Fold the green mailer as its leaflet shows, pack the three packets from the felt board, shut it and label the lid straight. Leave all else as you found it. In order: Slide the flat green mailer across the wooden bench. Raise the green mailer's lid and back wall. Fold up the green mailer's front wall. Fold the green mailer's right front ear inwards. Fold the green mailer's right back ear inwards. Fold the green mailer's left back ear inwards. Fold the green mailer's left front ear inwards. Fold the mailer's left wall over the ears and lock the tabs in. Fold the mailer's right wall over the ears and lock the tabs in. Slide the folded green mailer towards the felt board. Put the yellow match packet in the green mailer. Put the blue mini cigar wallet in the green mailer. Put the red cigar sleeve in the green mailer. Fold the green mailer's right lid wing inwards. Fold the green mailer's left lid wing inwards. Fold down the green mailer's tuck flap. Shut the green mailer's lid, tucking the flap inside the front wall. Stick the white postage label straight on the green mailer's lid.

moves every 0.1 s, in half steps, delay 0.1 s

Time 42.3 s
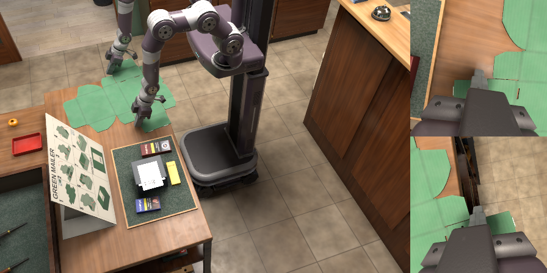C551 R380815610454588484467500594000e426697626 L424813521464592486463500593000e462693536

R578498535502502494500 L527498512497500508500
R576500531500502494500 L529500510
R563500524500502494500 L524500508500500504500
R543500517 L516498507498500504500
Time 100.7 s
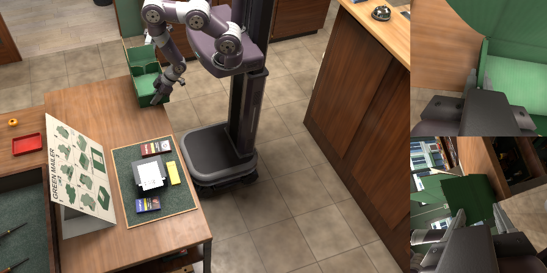C551 R428792617477539411510592537079e421704676 L437809552444581482470500595013e452696564

R507498482502504500500
hold
hold
R498500466510488527500
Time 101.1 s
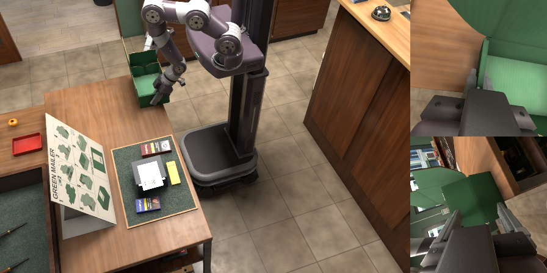C551 R429791613475541412512591539083e420704673 L437809552444581482470500595013e452696564

R496504432523478550505
R500510432525482540500
R505516454521494519500
R506522472523500510500
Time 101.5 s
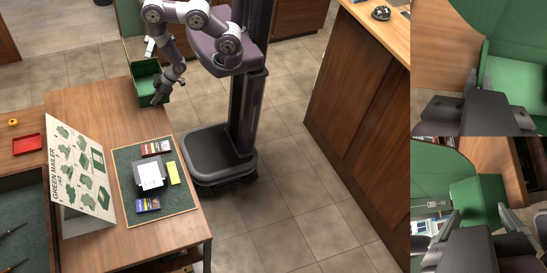C551 R429793602474547416485584551088e417703652 L437809552444581482470500595013e452696564

R505524480530500508500
R501524484530500508500
R497524484529500510496
R491524485531498510500
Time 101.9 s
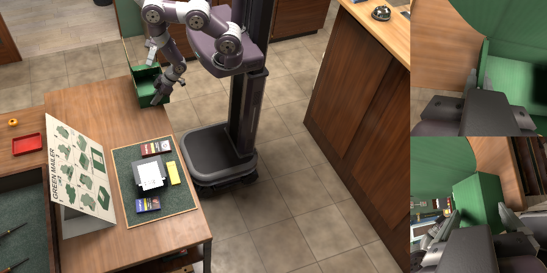C551 R429798599469561427480571568089e420699635 L438809552444581482469501595013e452696564

R485522487535498510489e539466416
R483520489539500513500
R486516493543500513480
R486516497543500513500
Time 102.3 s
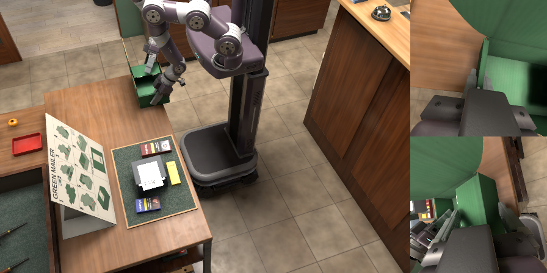C551 R426803597464576446474548584071e429692618 L438809552444581482469500595013e453695564

R484516495541500513488
R484518499541502513500
R482518497539500515490
R486520501533500512489
